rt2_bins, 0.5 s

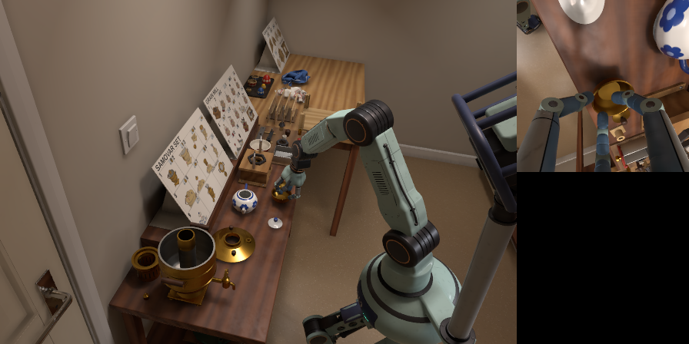R 209 -450 64, 10 -22 -97, 37 -90 25, 31, tips 0 -24 147, 20 12 146, -20 11 146. Base. Camera 580 656 1039, -17 -78 -61, -98 17 6

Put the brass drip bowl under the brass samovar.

0 129 128 105 128 128 128 220 128 133 127 124 126 127 132 126 127 128 128 128
